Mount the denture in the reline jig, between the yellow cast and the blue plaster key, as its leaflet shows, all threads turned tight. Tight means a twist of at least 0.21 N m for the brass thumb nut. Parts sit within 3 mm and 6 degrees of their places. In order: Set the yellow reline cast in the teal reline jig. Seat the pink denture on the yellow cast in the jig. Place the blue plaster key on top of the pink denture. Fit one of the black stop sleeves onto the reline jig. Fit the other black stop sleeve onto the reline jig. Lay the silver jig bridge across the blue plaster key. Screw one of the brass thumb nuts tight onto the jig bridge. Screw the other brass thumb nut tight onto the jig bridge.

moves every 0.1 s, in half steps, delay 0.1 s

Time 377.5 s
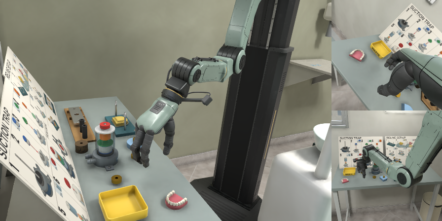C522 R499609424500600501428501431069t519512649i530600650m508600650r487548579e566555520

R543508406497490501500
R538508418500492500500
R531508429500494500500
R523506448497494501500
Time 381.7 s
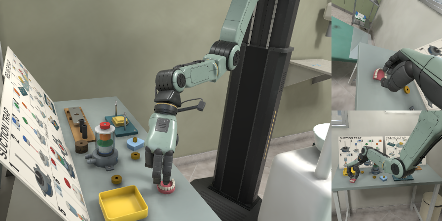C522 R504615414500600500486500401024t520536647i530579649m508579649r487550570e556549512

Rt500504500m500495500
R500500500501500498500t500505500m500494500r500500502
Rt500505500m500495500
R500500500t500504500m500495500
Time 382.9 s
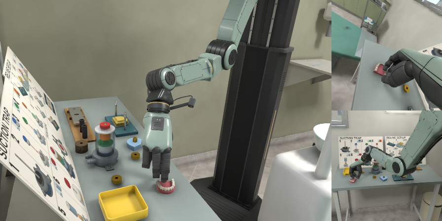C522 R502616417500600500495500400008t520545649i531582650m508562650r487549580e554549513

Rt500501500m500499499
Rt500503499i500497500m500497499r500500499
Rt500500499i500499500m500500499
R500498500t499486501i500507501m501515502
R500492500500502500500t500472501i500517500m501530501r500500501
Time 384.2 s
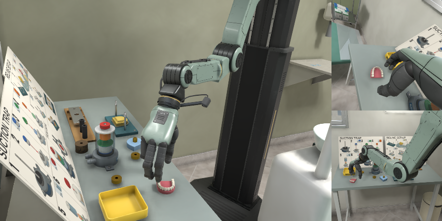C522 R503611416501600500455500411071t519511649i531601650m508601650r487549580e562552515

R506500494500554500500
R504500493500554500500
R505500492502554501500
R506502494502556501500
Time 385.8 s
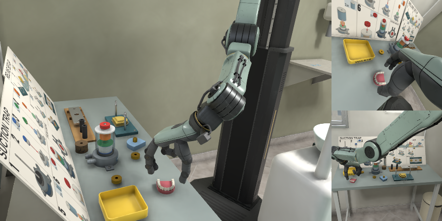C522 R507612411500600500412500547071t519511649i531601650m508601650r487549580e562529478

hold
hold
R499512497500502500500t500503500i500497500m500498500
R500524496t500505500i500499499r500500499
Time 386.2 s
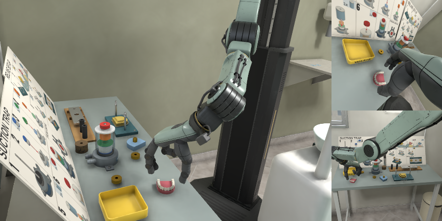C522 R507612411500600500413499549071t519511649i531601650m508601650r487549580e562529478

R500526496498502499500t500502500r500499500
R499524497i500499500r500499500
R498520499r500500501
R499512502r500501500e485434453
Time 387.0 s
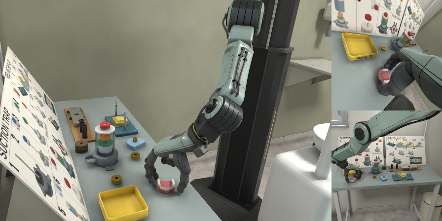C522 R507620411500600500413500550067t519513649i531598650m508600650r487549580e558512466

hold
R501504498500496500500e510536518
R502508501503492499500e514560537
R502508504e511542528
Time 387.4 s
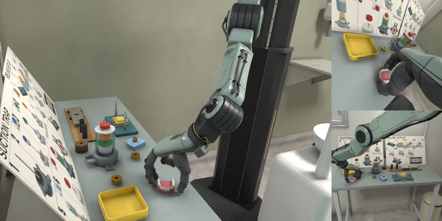C522 R507620411500600500413500549067t519513649i531598650m508600650r487549580e559515468

R502502501e504514512
Re502502504
Re501500503
Re501500503
Re501500503
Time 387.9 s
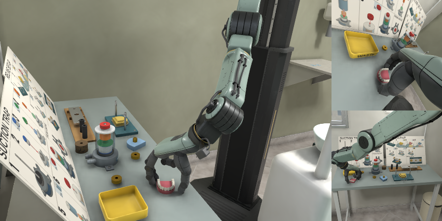C522 R507621411500600501412500547067t519513649i531598650m508600650r487549580e560520471

Rt500502500i500498500m500498500
Rt500505500i500495500m500495500
Rm500495500
Rt500505500i500495500m500494500
Rt500504500i500495500m500494500
Rt500504500i500495500m500494500
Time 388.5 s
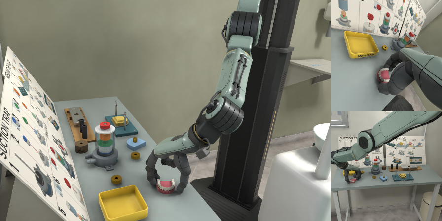C522 R507621411500600501412500547057t520518649i531594650m508594650r487549580e560521471

Rt500504500i500494500m500494500
Rt500504500i500495500m500494500
Rt500499500i500499500m500494500
Rm500494500
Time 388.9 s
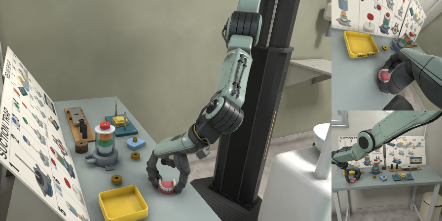C522 R507621411500600501412500547048t520521649i531589650m508587650r487549580e560521471

Rm500494500
Rt500502500i500498500m500499500
Rt500507500i500496500m500499499r500500499
Rt501511499i499495499m500499498r500500496
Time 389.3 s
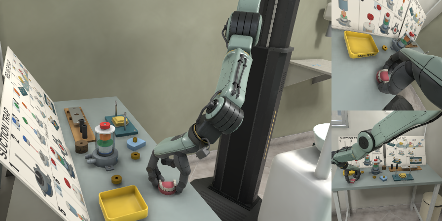C522 R507621411500600501412500547046t519519649i531588650m508581650r487549580e560521471

Rt501512498i499494499m500496498
R500494500500496500500r500500496
R500484500500494500500t501511498i499492498m500495499r500500497
R501480503500494500500r500500497
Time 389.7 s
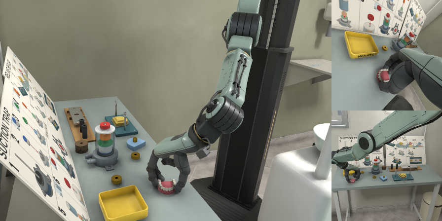C522 R507620411500600501411500546042t520523648i531588650m508580649r487549576e560523473

R498478503500492500500r500500497
R494480510500486500500i499492499m500497500r500501497
R492480516500482500500
R492480521500480500500r500501497
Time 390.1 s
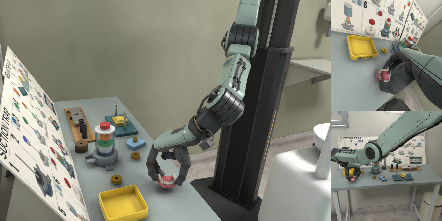C522 R507615412500600501408500539041t520523648i531587650m508579649r487549572e563533482

R489478521497478501500
R483482534499476502500m500497499r500501497
R476484549500474500500
R473484554500472500500
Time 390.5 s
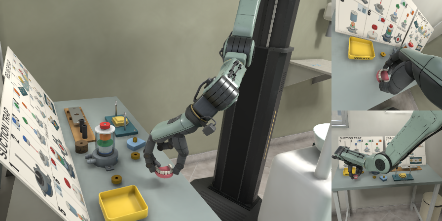C522 R504611417500600500403500523041t520523648i531587650m508579650r487550569e565543495

R468482562500468500500
R463482574500464500500
R459480583500460500500
R458480589500458500500
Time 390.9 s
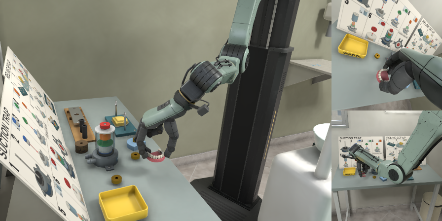C522 R498607429500600500400500502041t520523648i531587650m508579650r487551568e567553513

R457480591500456500500
R456480588500458500500
R458478585499458502500
R459480583500458500500
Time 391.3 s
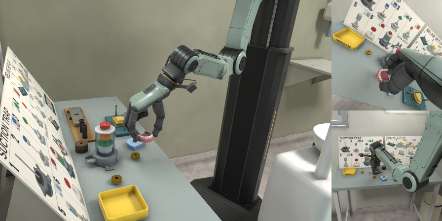C522 R487602451501600500406501466041t519523648i531587650m508579650r487551568e569558530

R459480583502460501500
R457480582502462501500
R457482582500460500500
R458480585500458500500
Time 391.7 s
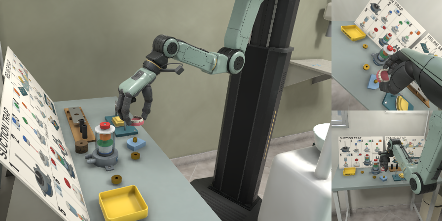C522 R478597469500600500421500439041t519523648i531587650m508579650r487551568e569559538

R457480586502458501500
R455480590502456501500
R453482593501454498500
R456498584501454498500
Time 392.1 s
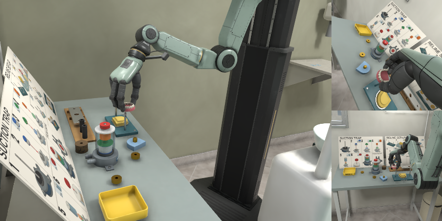C522 R469593489500600500445499417041t519523648i531587650m508579650r487551568e561558541

R467534564503456499500
R482560540503462499500
R494562517503472499500
R499554502502482501500
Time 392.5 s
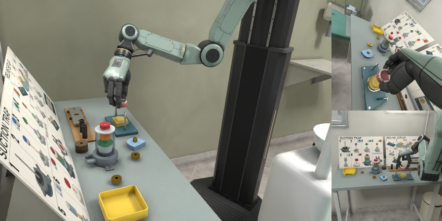C522 R461599503500600500475500403041t519523648i531587650m508579650r487551568e548554544

R501544498500488500500
R500530500500492500500
hold
hold
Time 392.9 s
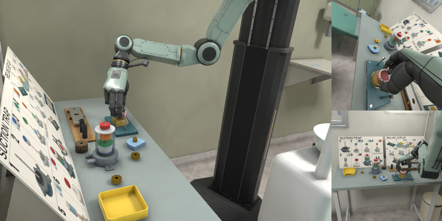C522 R461609504501600500486500401041t519523648i531587650m508579650r487551568e545553544

R501500498
hold
R503502499500502504500
R503502499498506515500
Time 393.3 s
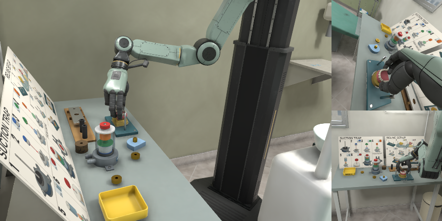C522 R461609503500600500486500401041t519523648i531587650m508579650r487551568e545553544

R504504500498506518500
R504506500498504511500
R500508500
R498510499
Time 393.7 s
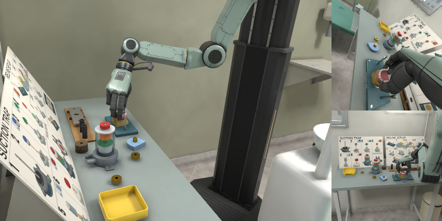C522 R461610503491600499482497402041t519523648i531587650m508579650r487551568e552555545

R498510499
R500508500
R502506501
hold
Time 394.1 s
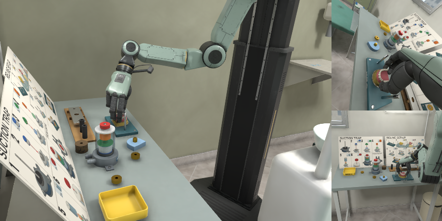C522 R461612503491600499482497402041t519523648i531587650m508579650r487551568e552555545

R500500500
hold
hold
Rt500506499i499495499m500499499
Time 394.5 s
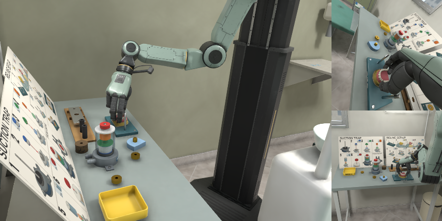C522 R461613503491600499482497402041t519523648i531587650m508579650r487551568e552555545

Rt500501500i500499500m500499500
Rt500499500i500501500m500501500
R500494500
R500482500501502498500t500499500i500501500m500502500
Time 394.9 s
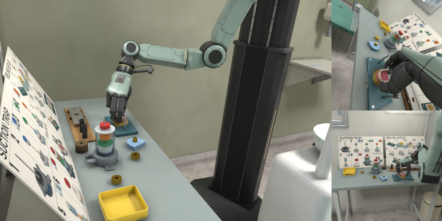C522 R461613503491600499482497402044t519521648i531588650m508580650r487551568e552555545

R500466500501508498500i500501500
R498454499500526496500t500496500i500505500m500505500
R500448496498544492500t500493500i500507500m500511500r500498505
R512448474498550489500t500490500i499509500m500516500r500497507
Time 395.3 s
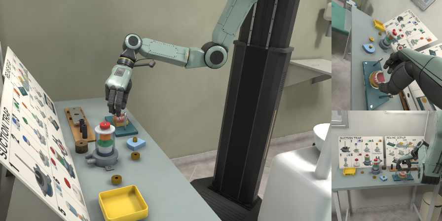C522 R461604503494600500468498405049t519519648i531592650m508584650r487551568e554556545

R525454449500546488500t500491500i499508500m500515500r500497508
R537476424500518493500t500495501r500500507
R547500407499488497500t500499500
R549512401500464500500t501502500r500501503
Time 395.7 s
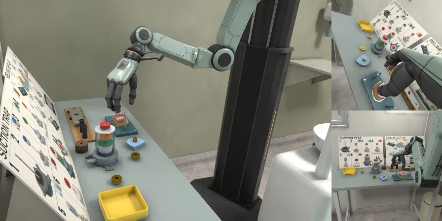C522 R468597491500600500448500414072t519509649i530601650m508600650r487548577e560558542

R549514403500448500500
R541514417498434499500t500501500r500500501
R533518433498426499500
R518522460498424499500
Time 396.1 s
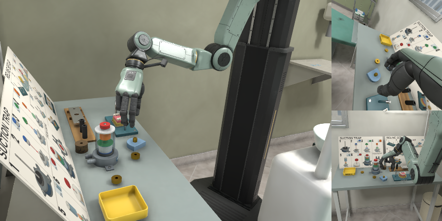C522 R478600471500600501488501401070t520511649i530601650m508601650r487549579e556556536

R507524485498424499500
R501524498497424498500
R499524502498428499500
R499522502498436499500
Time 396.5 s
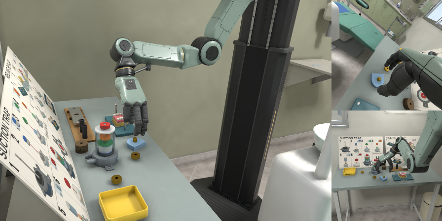C522 R480606467500600500544500410070t519512649i530601650m508601650r487549579e542549529

R500518500501446498500
R500512500501460498500
R500508500500472500500
R500506500500486500500
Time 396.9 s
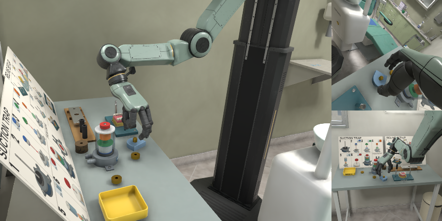C522 R480609467500600500572500430070t519512649i530601650m508601650r487549579e531541522

R500500500500496500500
hold
hold
R500514500t500502500m500498500
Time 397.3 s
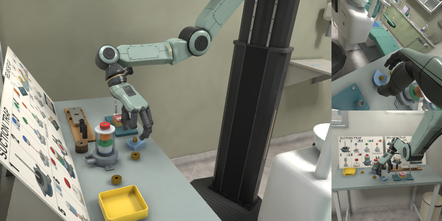C522 R479610467500600500576500435070t519512649i530601650m508601650r487549579e529539521

R499528502t500501500i500501500m501500500
R497534501t500504500i500499500m500498500r500500499
R498534499500498500500t500501500i500500499r500500501
R500530500t500502500i500496500m500498500
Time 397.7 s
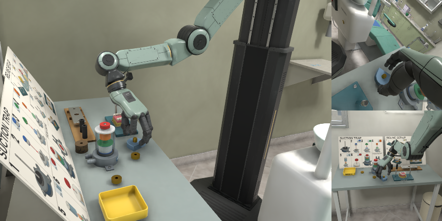C522 R479616467500600500576500435067t519514649i530601650m508600650r487549579e528538520

R500526500t500504500i500499500m500498500r500499500
R500514500t500501500i500499500m500499500
Ri500499500
hold
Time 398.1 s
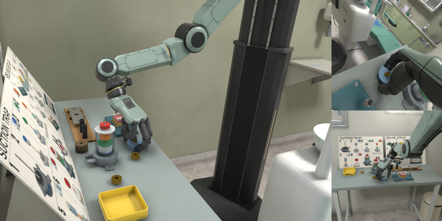C522 R479620467500600500577500436063t520516649i530599650m508598650r487548579e525536519

Rt500499500r500501501
Rt500501500i500499500m500498500
Rt500505500i500495500m500495500
Rm500495500
Ri500495500m500495500
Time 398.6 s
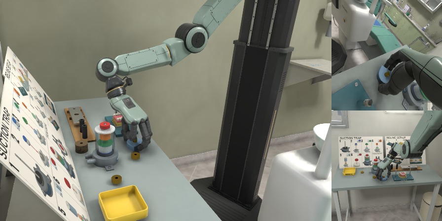C522 R479620467500600500577500436058t520518649i530595650m508595650r487549580e526536519

Rt500504500i500495500m500495500
Rt500504500i500495500m500495500
Rt500499500i500495500m500499500
Rt500503499i500499499m500498499r500500499
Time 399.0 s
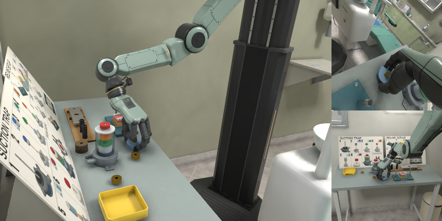C522 R479620467500600500577500436051t520520649i530590650m508590650r487549580e526536519

Rt501510498i500497499m500496498r500500497
Rt501517498i500495499m500493498r500500496
R500498500t501516498i499493499
R500484500500502500500i499492499m500492498r500500497
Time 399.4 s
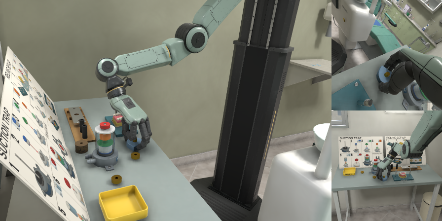C522 R479620467500600500577500436049t520522648i531590650m508590650r487549577e526536519

R500468500500506500500r500500497
R500450500500510500500r500500497
R501436503500516500500r500500497
R498426506500526500500r500501497
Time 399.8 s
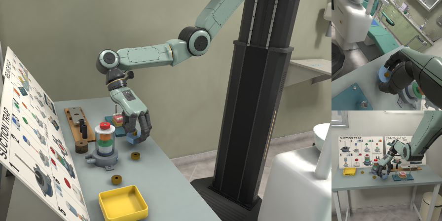C522 R479612467500600500573500431049t520522649i530590650m508590650r487549573e529539521

R496424510500534500500
R490436520501542498500t500515498r500501497
R485460535499552497500
R481480545498560499500r500501497
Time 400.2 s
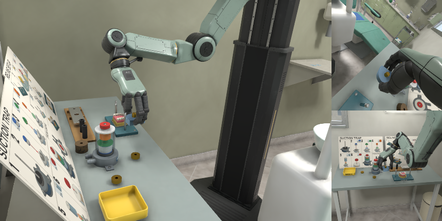C522 R477597471500600500551501414049t520522649i530590650m508590650r487550570e536545527

R477488547500562500500
R477492547500560500500
R480494547500560500500
R479494548502560501500
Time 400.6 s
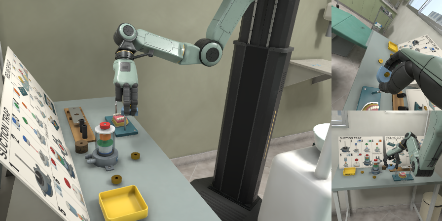C522 R473594481500600500506500400049t519522649i530590650m508590650r487551568e545552536

R479492548502560501500
R479492548500560500500
R479494548500560500500
R478494545502560501500
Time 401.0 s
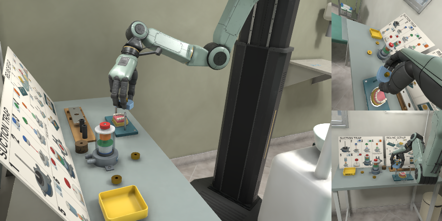C522 R468592492501600499460500408049t519522649i530590650m508590650r487551568e555556541

R478494545502560501500
R480506542502558501500
R486524534502554501500
R492540521502544501500
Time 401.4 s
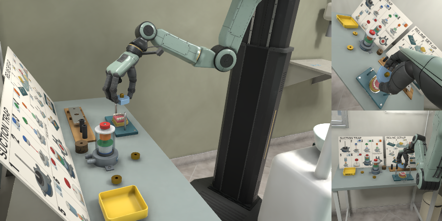C522 R463593502501600500424500435049t519522649i530590650m508590650r487551568e563558543

R496552510502534501500
R498550503502524501500
R500544500502516501500
R501528498502510501500
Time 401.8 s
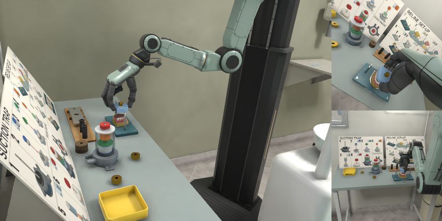C522 R462602504501600500411500454049t519522649i530590650m508590650r487551568e568560544

R501512498
hold
hold
hold
R500502500t502515497r500501500
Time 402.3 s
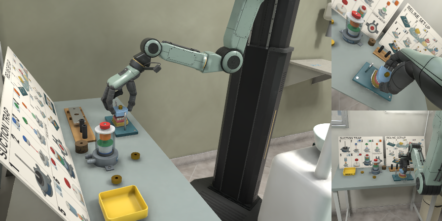C522 R462606504500600500409500458049t519522649i530590650m508590650r487551568e570560544

R500506500500498500500
R500508500
R500508500
R500508500
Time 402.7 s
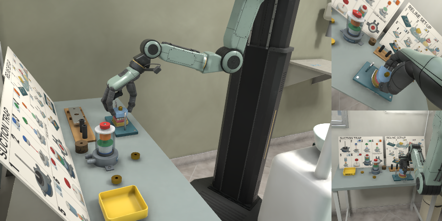C522 R462607504500600500410500457049t520522648i530590650m508590650r487552568e570560544

R500508500
R500510500
R500510500
R500506500
